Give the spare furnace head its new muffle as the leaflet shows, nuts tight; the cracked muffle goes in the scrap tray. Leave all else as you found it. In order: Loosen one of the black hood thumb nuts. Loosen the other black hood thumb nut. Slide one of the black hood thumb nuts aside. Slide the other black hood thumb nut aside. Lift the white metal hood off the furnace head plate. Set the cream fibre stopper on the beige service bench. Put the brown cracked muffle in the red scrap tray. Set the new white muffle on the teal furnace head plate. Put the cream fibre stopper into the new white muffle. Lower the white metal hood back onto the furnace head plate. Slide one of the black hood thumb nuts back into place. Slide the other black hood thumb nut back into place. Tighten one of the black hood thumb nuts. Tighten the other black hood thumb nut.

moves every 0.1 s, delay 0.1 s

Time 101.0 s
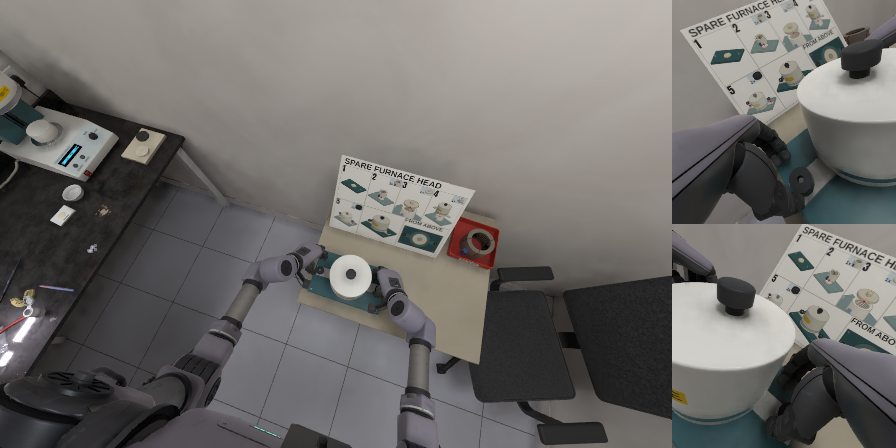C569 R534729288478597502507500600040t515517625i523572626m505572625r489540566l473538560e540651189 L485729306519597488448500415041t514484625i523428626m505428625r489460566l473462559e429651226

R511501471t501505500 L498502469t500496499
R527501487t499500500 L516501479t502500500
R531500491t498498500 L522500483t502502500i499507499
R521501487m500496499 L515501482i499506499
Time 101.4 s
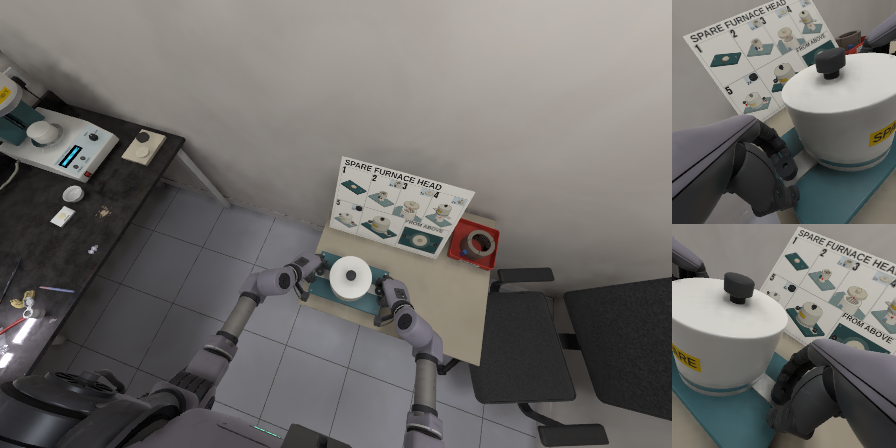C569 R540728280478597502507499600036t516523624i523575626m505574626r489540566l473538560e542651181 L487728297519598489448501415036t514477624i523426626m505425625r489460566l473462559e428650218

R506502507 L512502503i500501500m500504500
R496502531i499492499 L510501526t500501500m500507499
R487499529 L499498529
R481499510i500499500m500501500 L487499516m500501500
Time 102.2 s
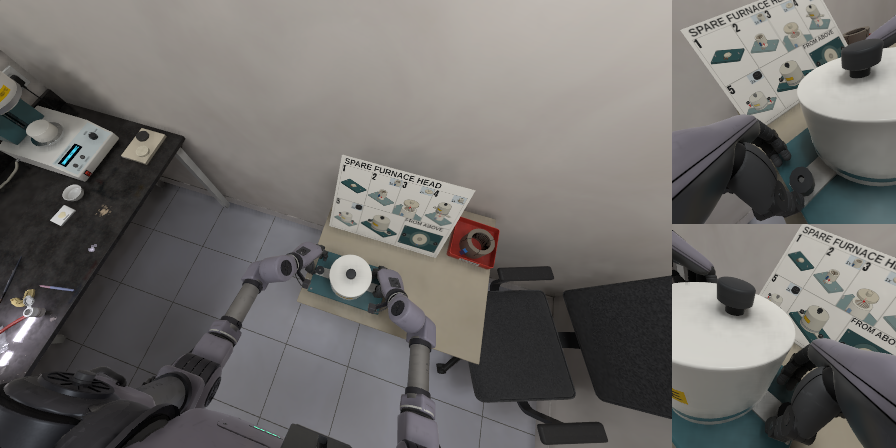C569 R534729288478597502507500600040t515517625i523572625m505573625r489540566l473538560e540651190 L485728306519597488448500415040t514483625i523428626m505428625r489460566l473462559e429651226

R511502471 L499502468t500497500
R527501487t499500500 L516501478t501501500
R531499492m500494499 L522501483t502502500
R521501487m500495499 L515502482i499506499
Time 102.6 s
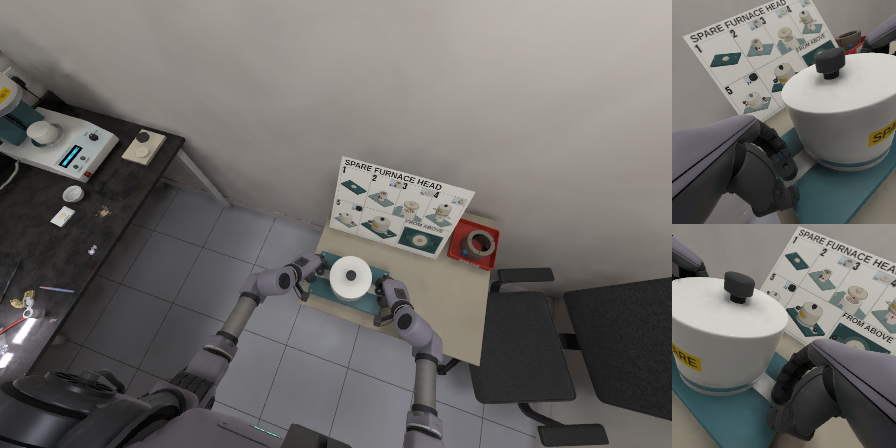C568 R540729280478597502507499600037t516523624i523575626m505574626r489540566l473538560e542651182 L487728297519598489448501415037t514477624i523426626m505425626r489460566l473462559e428650218

R506502507t499499500m500499500 L511502503t501501500i500501499m500505499
R496501530i499493499 L510501526m500507499
R487499529t500499500i500495499 L499498530i500499500
R481499510i500499500 L487499517m500501500
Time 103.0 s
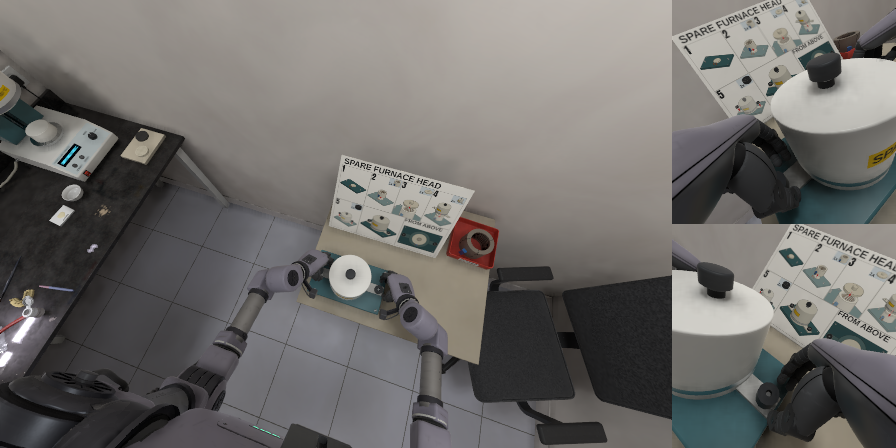C569 R543729284478597502507500600035t515522624i523573625m505572625r489540566l473538560e545651186 L491729299519597488448500415035t515478624i523428625m505428625r489460566l473462559e432651221

R478501504t503504500i500501500 L484500513m500499500
R479500511t504505500 L486499518t495494499
R487498497t504507500 L485498503
R495499474t503509499 L485498479t497490499
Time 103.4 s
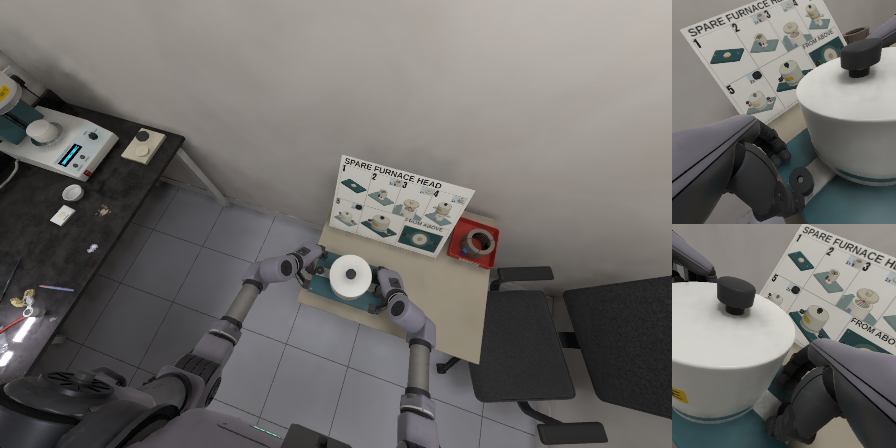C569 R534729288478597502507500600040t515517625i523572625m505572625r489540566l473538560e540651189 L485729306519597488448500415041t515483624i523428625m505428625r489460566l473462559e429651226

R511502471t501504499 L499501469t500496500
R527501487t499500500 L517501478t501500500
R531500492t499498500 L522501483t501502500
R521501487m500496499 L515502483i499506500
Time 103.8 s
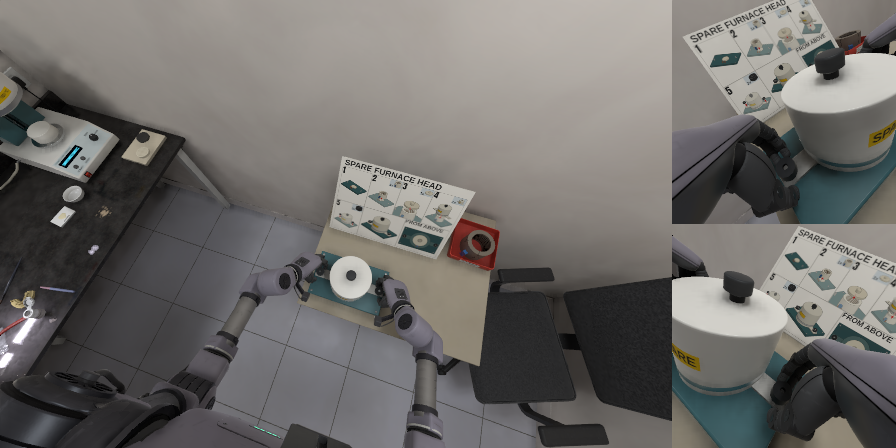C569 R539729280478597502507500600036t516524624i523574625m505576626r489540566l473538560e542651182 L486728297519598489448501415036t514477624i523424626m505427625r489460566l473462559e428650218

R506502507i500495500 L511502503i500501500
R496501530i499493500 L510501526t501501501m500506499
R486498529i500495500 L499498529
R482499508i500499500m500501500 L487499514m500501500
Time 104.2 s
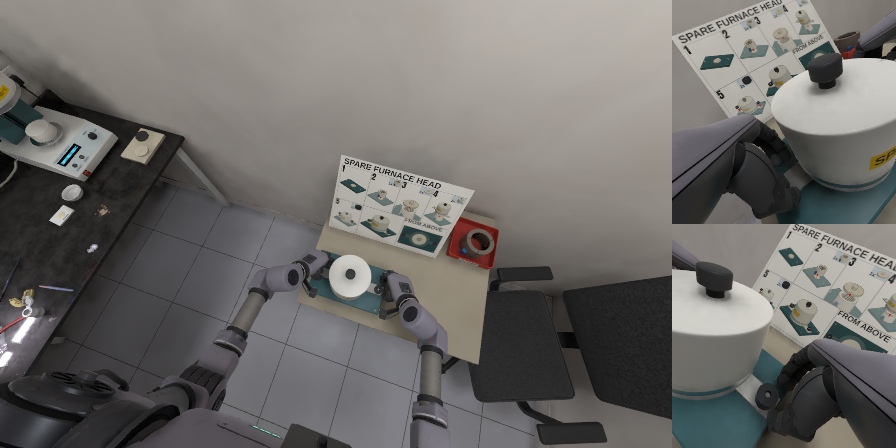C569 R542729286478597502507500600037t515520624i523572626m505572625r489540566l473538560e545651186 L491729301519597488448500415038t516481625i523428625m505428625r489460566l473462559e432651221

R484501497i500501500 L486500503t496495499m500499500
Rt504505500 L492499504t495494499m500499500
R499499503501501500500 Lt495494499
Rt503507500 Lt497493499
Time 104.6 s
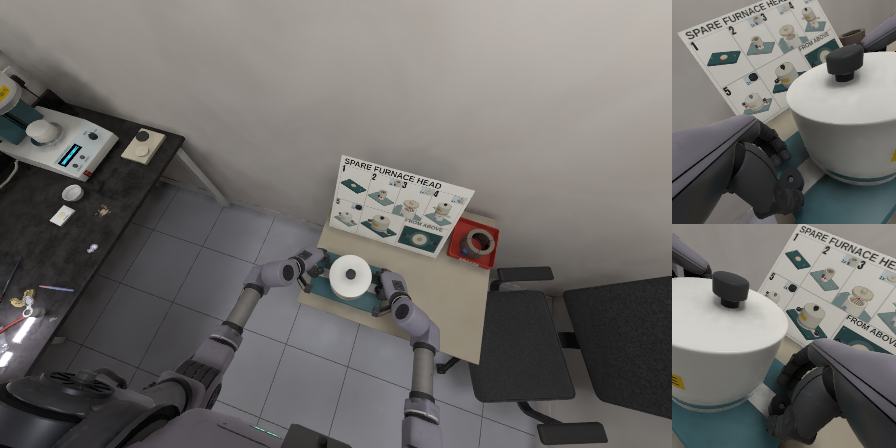C569 R538729286478598501507500600041t514517625i523572626m505573625r489540566l473538560e542651188 L488729302519597488448500415040t516483625i523428625m505428625r489460566l473462559e430651224

Rt503508500 L499499503t498492499
R500499503
R495499508t502509499 L498499510t499491498
R489499514 L496499517t499491498
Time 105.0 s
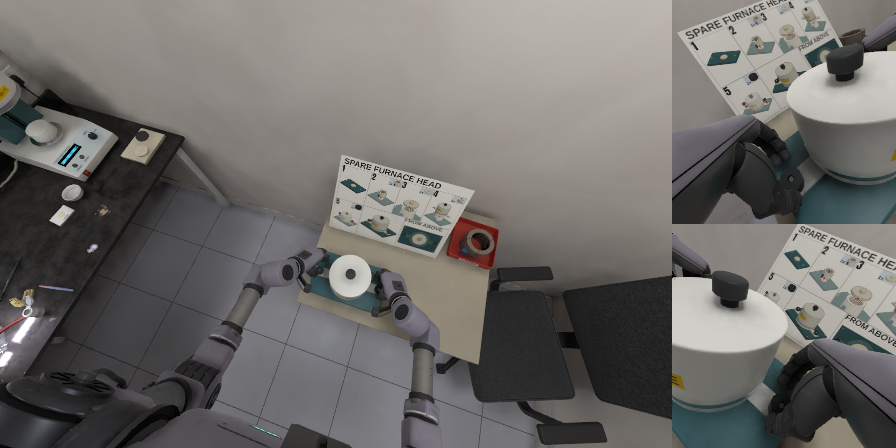C569 R538729286478598502507500600039t516518625i523572626m505573625r489540566l473538560e542651188 L487729302519597488448499415039t514482625i523428625m505428625r489460566l473462559e430651224

R488499500t501510499 L489499506t499489498
R493498477 L484498483t501489498
R508501470t499504499 L496501469t502497500
R524501485t498497500 L514502476t502504501
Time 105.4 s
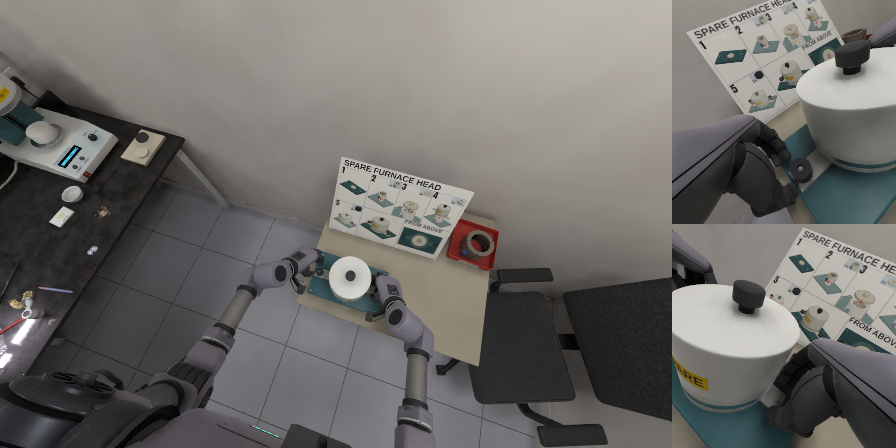C569 R534729281478597502507500600031t517527624i523572626m505574625r489540566l473538560e538651184 L482729300519598488448500415031t513473623i523426625m505428625r489460566l473462559e426650223

R532500493t498495500m500495499 L522501483t501506501
R525501485t499495500m500495499 L517501480t501505501i499506499
R508502501m500499500 L511502498i500502500
R497502528t500498500i499493499 L511502523i500500501m500506499
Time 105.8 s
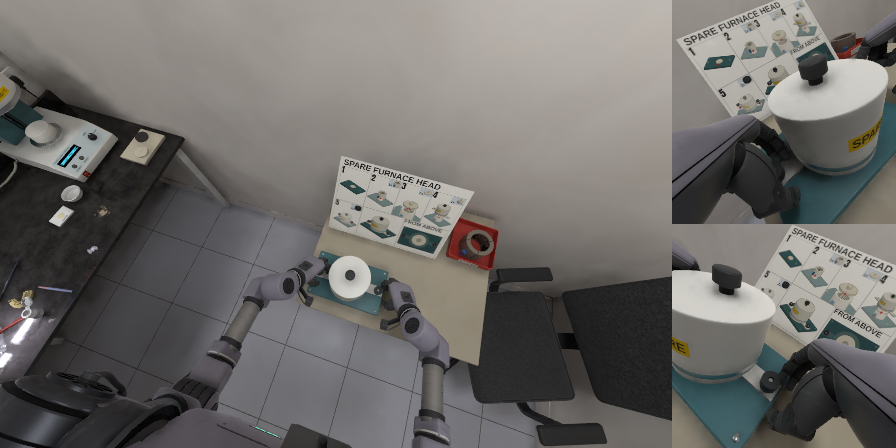C569 R544729278478597503507499600037t515523624i523578626m505572625r489540566l473538560e545650180 L489728294519598489448500415037t515478624i523428625m505423626r489460566l473462559e430650215

R488500532 L501499531i500499500
R482499514i500499499 L488498519m500501500
R479501503t502504500i500501500 L484500511
R478500511t504505500 L486499519t495494499
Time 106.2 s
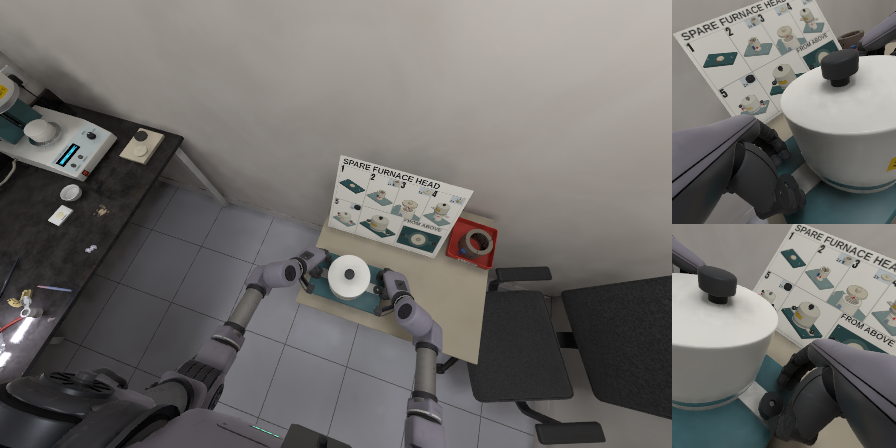C569 R539729286478598501507500600039t512517624i523571625m505572625r489540566l473538560e543651188 L489729302519597488448500415040t519483625i523428625m505428625r489460566l473462559e431651224

R485498500t505507500 L486498507t495493499
R492498477t503509500 L484498483t496490499
R508501470 L495501469t499494499
R525502485t499500500 L513502476t501500500
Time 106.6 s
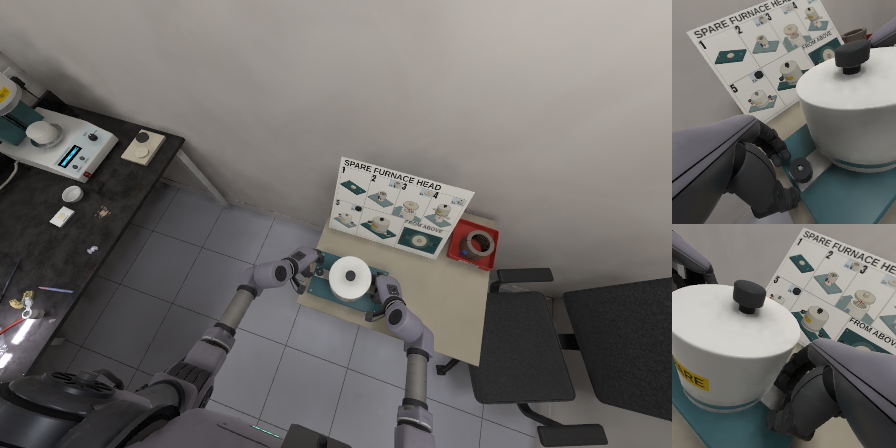C569 R534729281478597502507500600035t516523624i523572625m505573625r489540566l473538560e538651184 L482729300519597488448500415035t513477624i523426625m505428625r489460566l473462559e426650223

R531500493m500495499 L522501484
R524500485t499498500m500495499 L517501480t502502501i499507500
R508502501m500499500 L511502497i500502500
R498502528i499493499 L511501522m500506499
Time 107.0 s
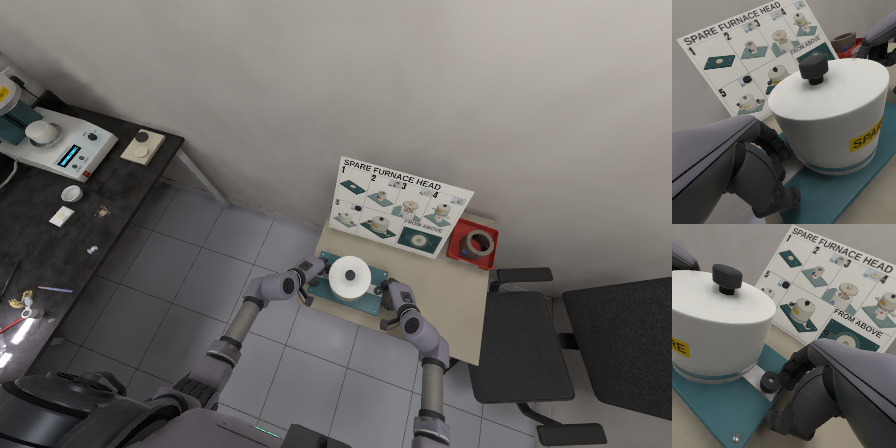C569 R544729278478598502507499600038t515522624i523578626m505572625r489540566l473538560e545650180 L489729294519597489448500415038t515478624i523428625m505423626r489460566l473462559e430650216

R488499532i499494499 L501498531i500499500m500504499
R482498513i500499500 L489499518m500501500
R478501503 L484501512
R478501512t504505500 L485499519t495495499m500499500
